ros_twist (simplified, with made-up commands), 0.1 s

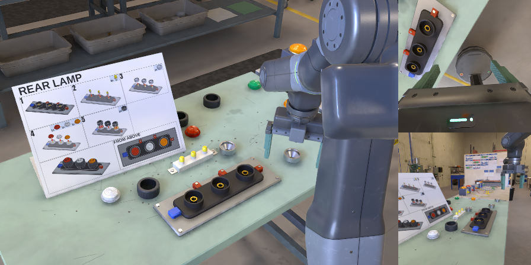R 466 110 1044, 0 -1 -100, 0 -100 1, 110. Base. Camera -358 122 1700, 77 21 -60, 27 -96 2

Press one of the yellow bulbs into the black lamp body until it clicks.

twist: {linear: {x: -0.003, y: 0.071, z: -0.036}, angular: {x: 0.00, y: 0.00, z: 0.00}}
gripper: {position: 0.110}
cmd_vel: {linear: {x: 0.000, y: 0.000}, angular: {z: 0.00}}
